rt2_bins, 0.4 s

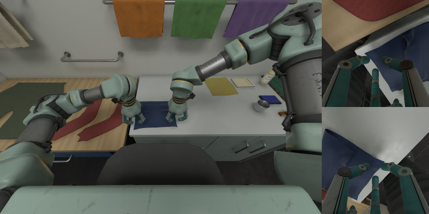R 413 -78 482, 2 0 -100, -100 -8 -2, 30, tips 0 -23 147, 20 12 147, -20 12 147. L 399 133 482, 2 -1 -100, 100 9 2, 30, tips 0 23 146, 20 -12 146, -20 -11 147. Base. Head 0 52. Camera 102 0 971, 62 0 -79, 0 -100 0

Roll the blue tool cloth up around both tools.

0 125 128 126 128 129 128 200 128 128 128 128 128 128 128 128 128 124 128 127 128 130 128 200 128 128 128 128 128 128 128 128 128 128 128 128 128 128
